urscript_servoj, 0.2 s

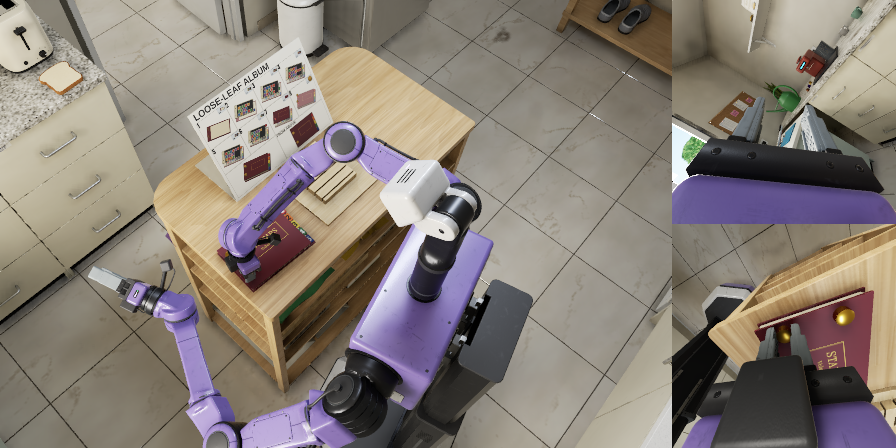R joints 105 5 54 83 -48 -69 24, 496 10 40, 0 0 -100, 88 -47 0, 21. L joints 49 39 118 86 146 -55 -131, 737 238 211, 98 10 20, 22 -30 -93, 52. Torso joints 794. Base. Camera 19 495 1453, 21 -45 -87, -88 -47 3
servoj([1.8385, 0.0907, 0.9412, 1.4470, -0.8413, -1.2114, 0.4132]) # right
rq_move(198) # right
servoj([0.8595, 0.6878, 2.0523, 1.4953, 2.5473, -0.9610, -2.2945]) # left
rq_move(113) # left
set_torso([0.794])
set_base([0.000, 0.000, 0.0000])

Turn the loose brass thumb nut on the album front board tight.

servoj([1.9001, 0.0357, 0.8496, 1.4452, -0.7584, -1.1253, 0.8819]) # right
rq_move(234) # right
servoj([0.8601, 0.6872, 2.0522, 1.4928, 2.5461, -0.9596, -2.2931]) # left
rq_move(114) # left
set_base([0.000, 0.000, -0.0002])
